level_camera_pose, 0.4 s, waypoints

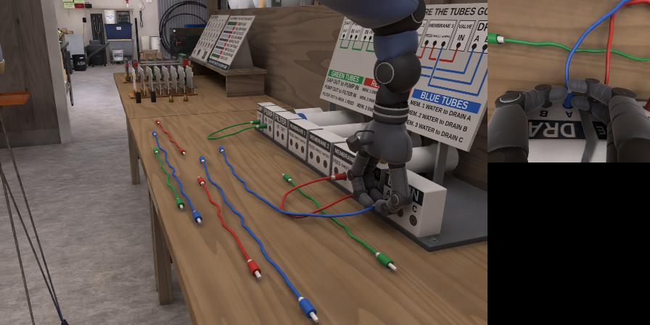R 256 353 766, -2 100 7, -36 -7 93, 2, tips 0 -14 159, 15 7 161, -15 15 160. Base. Camera 391, 0 32 95, 100 0 0
R564588441498600507464493593002t500500500i500500500m500500500 B500500500

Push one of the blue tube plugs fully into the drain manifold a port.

R563589441498600507464493593000t500514491i500488493m500487494 B500500501
